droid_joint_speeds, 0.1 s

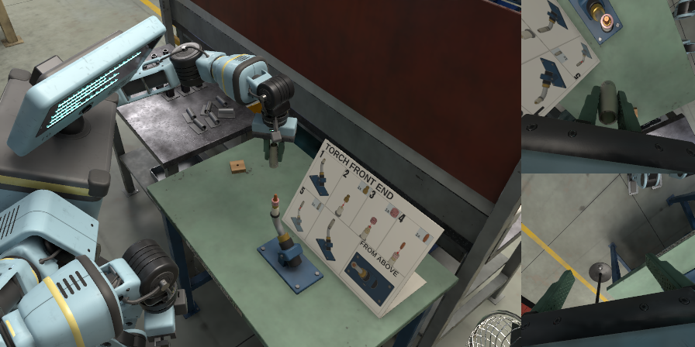R joints 55 118 -19 135 118 -84 31, 278 -414 285, 0 0 -100, 0 100 0, 110. L joints 126 12 -91 67 -79 96 -56, 575 58 278, 0 0 -100, -93 38 -1, 25. Torso joints 437. Base. Camera 380 -843 1090, 13 71 -69, 99 -17 0

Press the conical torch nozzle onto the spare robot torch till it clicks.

[0.00, 0.00, 0.00, 0.00, 0.00, 0.00, 0.00, 0.00, 0.10, -0.63, 0.07, -0.56, 0.05, 0.10, 0.09, 1.00, 0.000, 0.000, 0.000, 0.00]
